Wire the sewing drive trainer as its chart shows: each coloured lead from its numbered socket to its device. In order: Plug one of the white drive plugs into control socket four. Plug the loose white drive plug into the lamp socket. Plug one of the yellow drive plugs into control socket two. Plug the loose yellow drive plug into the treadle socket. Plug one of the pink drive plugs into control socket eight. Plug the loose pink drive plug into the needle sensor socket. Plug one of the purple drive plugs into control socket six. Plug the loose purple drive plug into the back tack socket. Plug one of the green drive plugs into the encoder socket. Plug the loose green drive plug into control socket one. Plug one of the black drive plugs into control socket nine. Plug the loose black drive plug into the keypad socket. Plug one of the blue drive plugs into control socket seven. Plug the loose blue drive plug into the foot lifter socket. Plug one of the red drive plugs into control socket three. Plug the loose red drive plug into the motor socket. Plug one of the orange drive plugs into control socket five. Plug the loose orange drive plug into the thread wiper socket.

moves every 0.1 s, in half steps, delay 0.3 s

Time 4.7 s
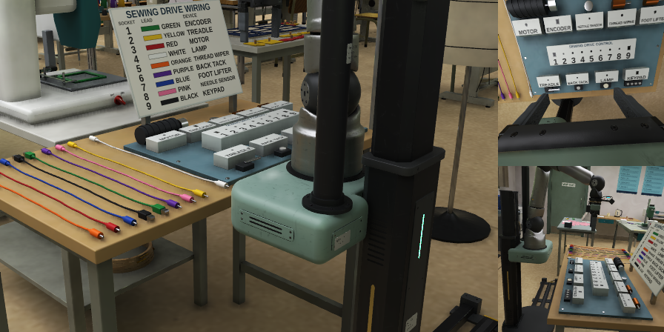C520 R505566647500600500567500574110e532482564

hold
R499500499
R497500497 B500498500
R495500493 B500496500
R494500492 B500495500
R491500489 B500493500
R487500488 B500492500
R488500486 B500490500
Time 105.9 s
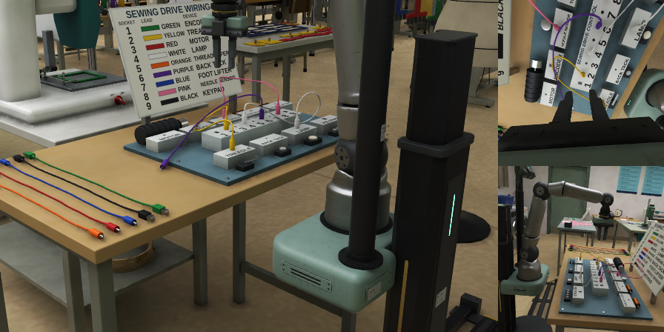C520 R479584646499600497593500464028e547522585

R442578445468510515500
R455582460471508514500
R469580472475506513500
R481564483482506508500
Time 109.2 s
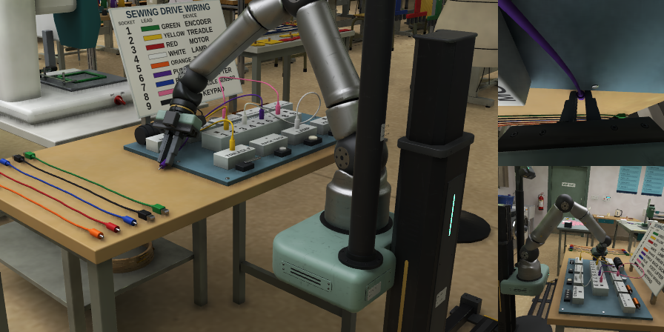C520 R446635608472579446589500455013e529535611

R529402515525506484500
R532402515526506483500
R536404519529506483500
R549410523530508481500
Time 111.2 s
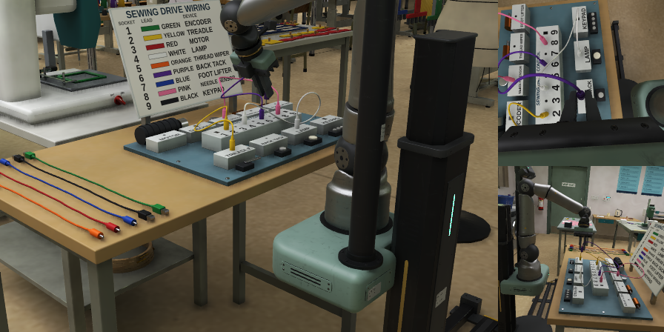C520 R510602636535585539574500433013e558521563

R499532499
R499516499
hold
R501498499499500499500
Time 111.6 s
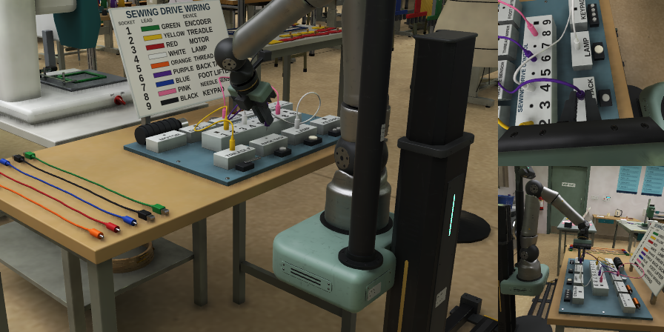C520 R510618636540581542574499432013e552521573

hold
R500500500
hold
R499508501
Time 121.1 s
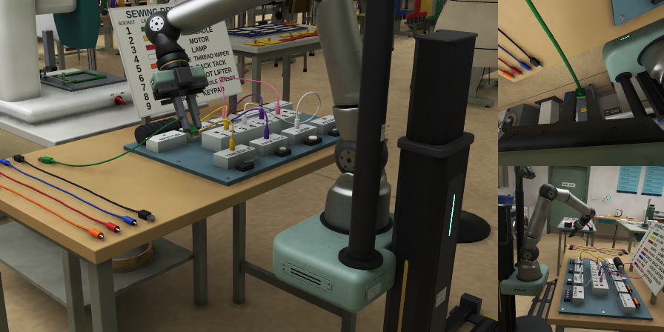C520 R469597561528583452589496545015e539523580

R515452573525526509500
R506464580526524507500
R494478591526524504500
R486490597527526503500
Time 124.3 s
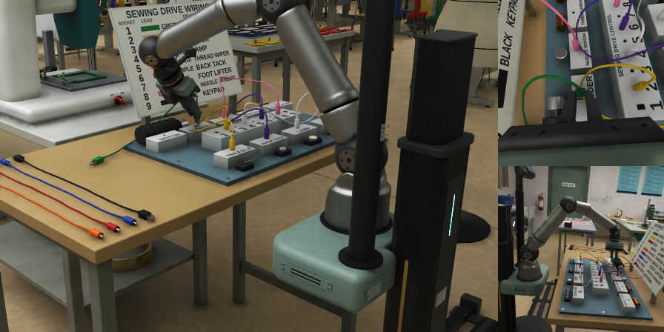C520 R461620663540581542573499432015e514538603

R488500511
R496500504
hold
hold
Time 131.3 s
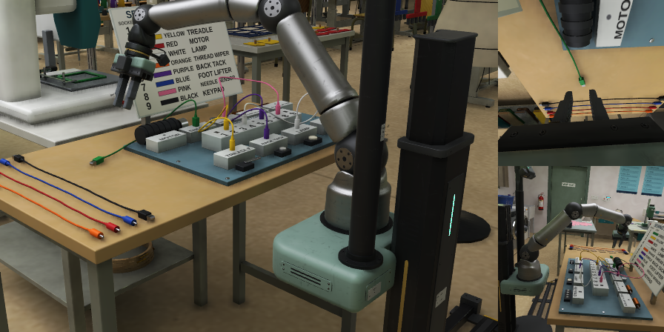C520 R416609633472589465577500437028e515545617

hold
R501500501
hold
hold
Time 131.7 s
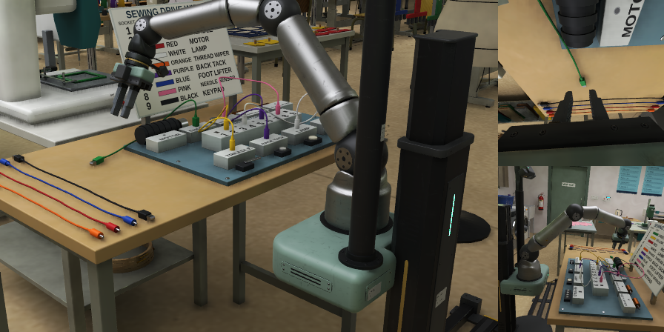C520 R414613632469587463577500437028e515547620

R492508491499498501503
R485518481496494502500
R476530467493488505500
R469536459492486506500
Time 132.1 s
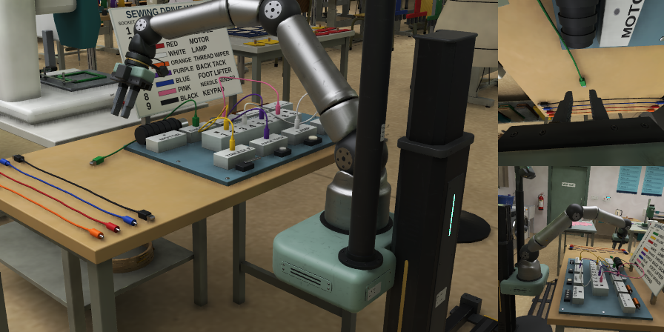C520 R414613632469587463577500437028e515547620

R466542454492486506500
R465544452492484506500
R471544463493486505500
R480542474495492503500
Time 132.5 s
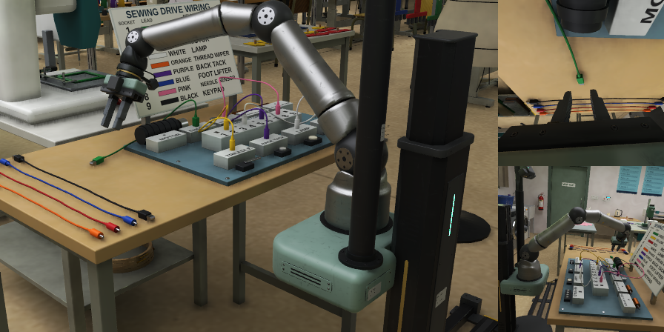C520 R409620624470584455583500444031e511551621

R489538485496496502500
R494538492499498501500
R497536497
R501532499
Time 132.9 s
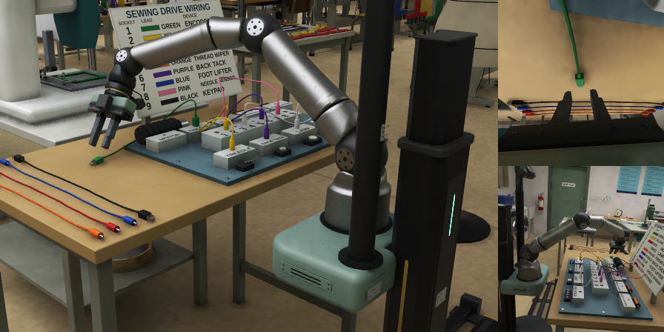C520 R403629617471581449587500451031e505558623

R500520500
hold
hold
R501498501500500500469
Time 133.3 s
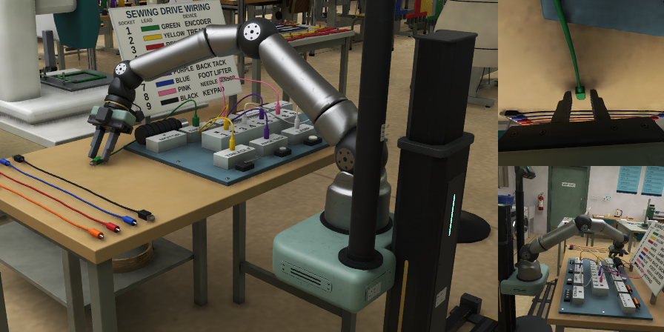C520 R403637616471581448588500452031e503561625

hold
R500500500
hold
hold
hold
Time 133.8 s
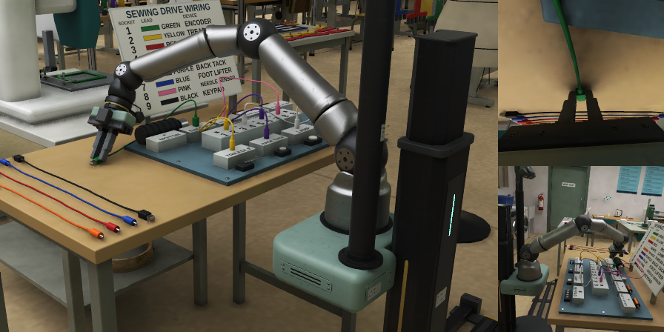C520 R403637616471581448588500452015e503562625

R504480501501500499500
R511458502505500497500
R523438507514502494500e521458476
R533426511519504488500
R540414515525504484500
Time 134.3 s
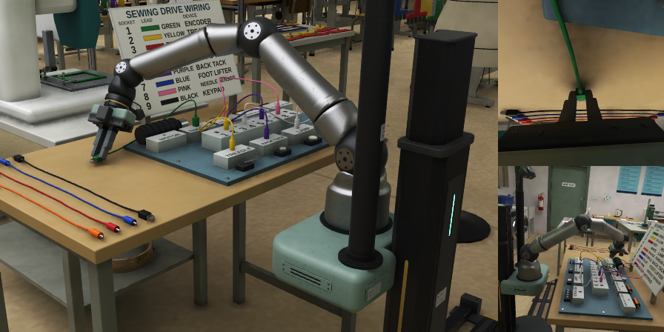C520 R403634616472581449588500452015e503561625

R546410514529504480500
R549410517531506480500
R551410518530506481500
R556416518530506481500
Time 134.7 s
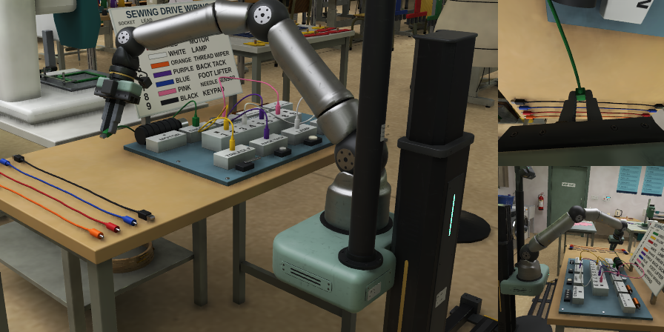C520 R411617619479591464586500449015e509550617

R561424519531506480500
R566432522530506478500
R572442524530504478500
R582454525530504478500
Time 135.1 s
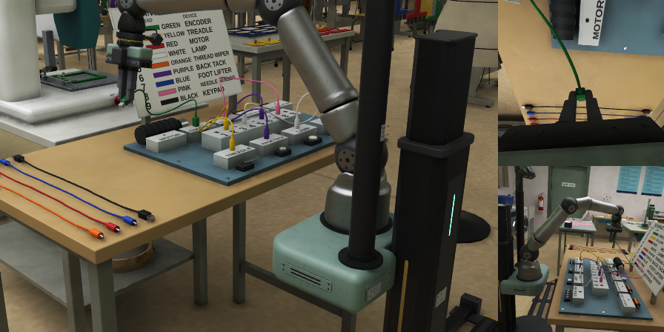C520 R423597623491599487584500445015e514539605

R589464523528506477500
R598474529528506477500
R602484530528506477500
R602494527528506477500
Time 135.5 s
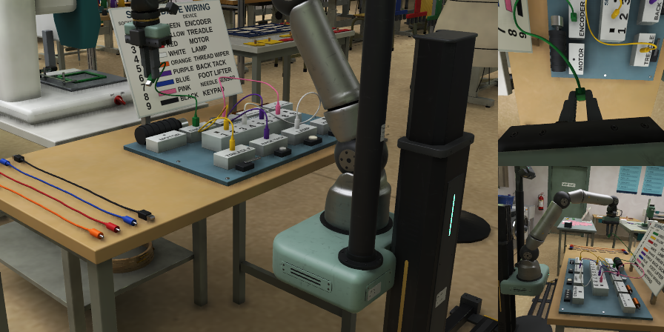C520 R440585628507599510581500442015e521532596

R596504527530506476500
R583518524528506477500
R566536519528506477500
R545560513527504476500
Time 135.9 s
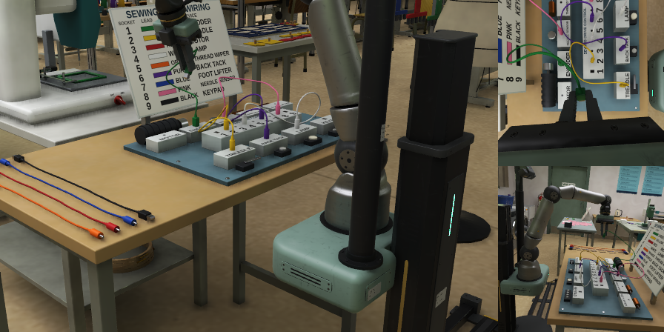C520 R462582634524592530578500438015e532526587

R525578509527504476500e470510519
R510590507526506477500
R504592504522506482500
R501582501512502489500
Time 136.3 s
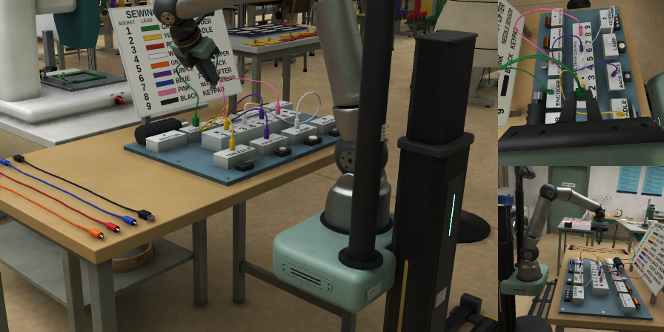C520 R476592638541578548576500435015e536524583

R500566500
R500546500
R500530500
R501514499
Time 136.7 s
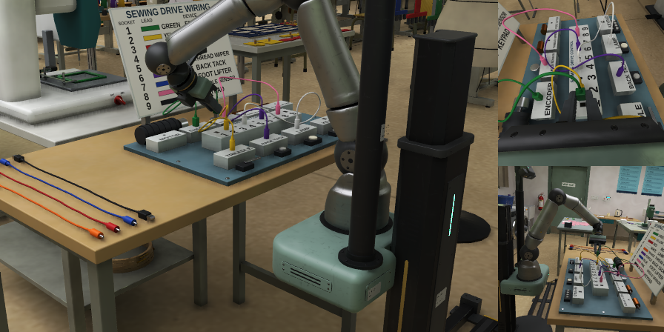C520 R477611639551566556574500432015e525529589

hold
hold
hold
R499506501499500501500
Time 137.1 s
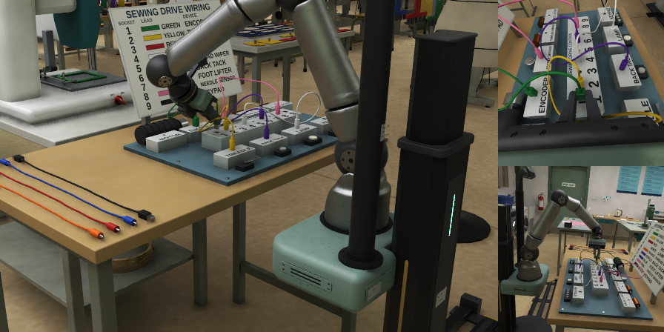C520 R477617639550566556574500433015e522530590

R499514501
R500516503497500500500
R500514500
R500514500
R500516500
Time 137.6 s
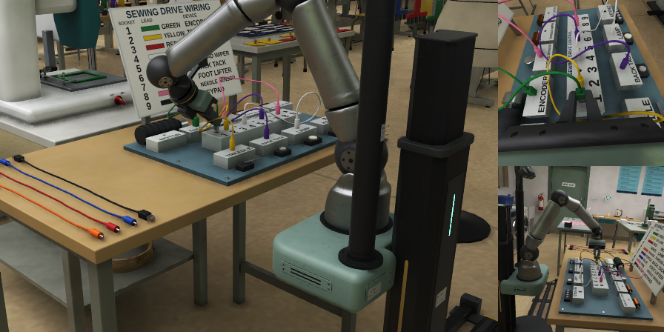C520 R477618639550567555574500433015e522530591

R500520500
R500522500
R500526500
R500528500
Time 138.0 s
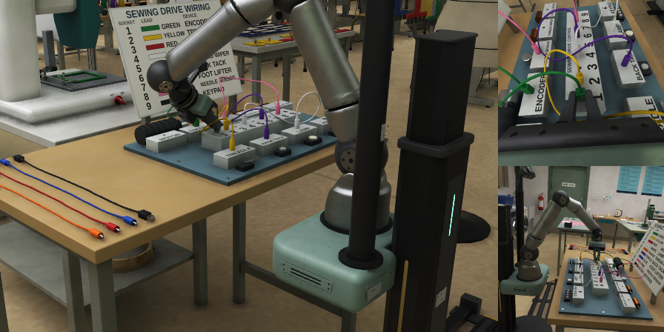C520 R477621639550567555574500433015e521531592

R500522500
hold
hold
R500510500
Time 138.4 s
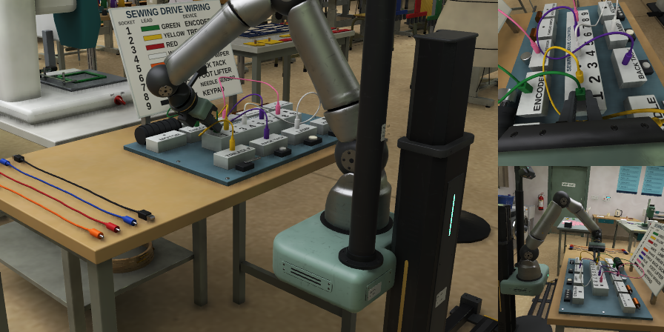C520 R477622639551565556574500433015e519532592

R500500500
R500498500
R500498500497500503510
R500498500499502501509
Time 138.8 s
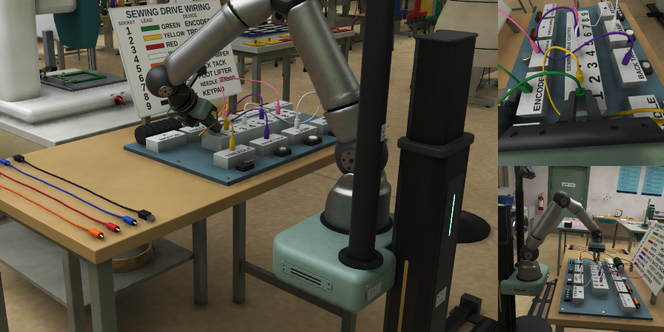C520 R477622639551566556574500433015e519532592

hold
hold
R500496500
R500482500
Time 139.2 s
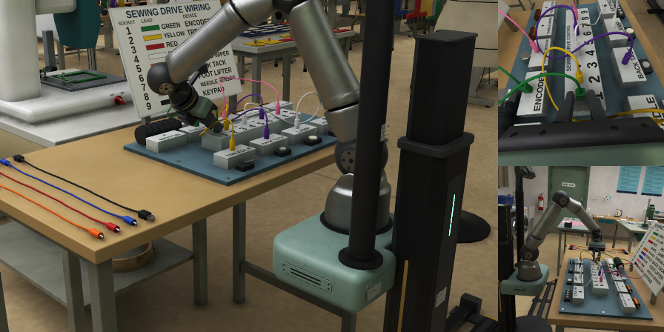C520 R477622639550567555574500432024e520531592

R500466500500498500500
R499448501496494502500
R497434500492490506504
R496426499485482511500
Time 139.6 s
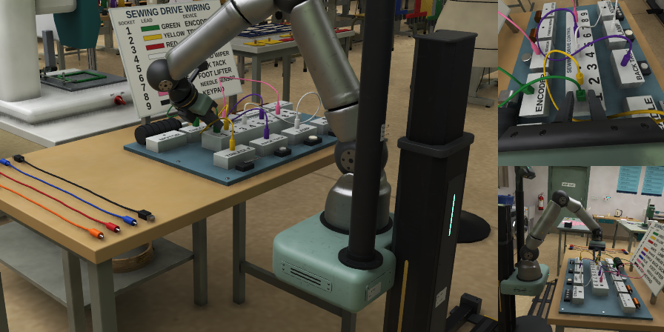C520 R477619639550567554574500432024e521531591

R494422497480476514500
R493424496477474514500
R490428491478474513500
R486438482477474511500
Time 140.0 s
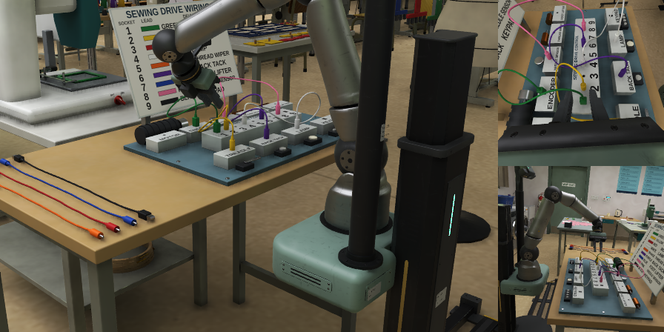C520 R476604639540575553581499441028e531526586

R483448474477474511500
R478462462475474510500
R473472449475474510500
R467486438475474507500
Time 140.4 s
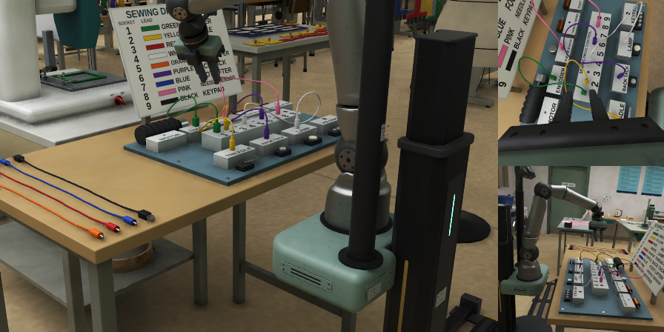C520 R473589636522587545591498459028e543522579

R465498428473472506500
R460508424472472504500
R463514424473474503500
R463522424473474500500
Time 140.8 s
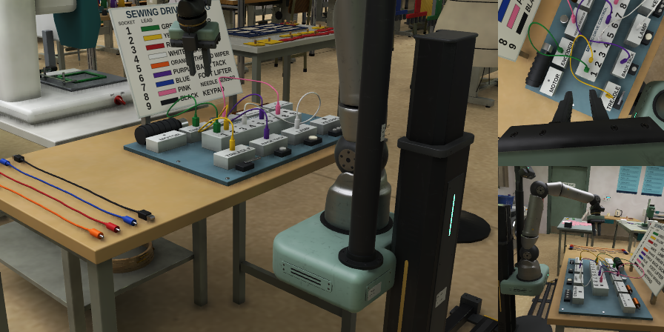C520 R467584624508595530598498479028e547521576

R466526424473474500500
R468532428472474499500
R469536429473474497500
R469538429473474497500
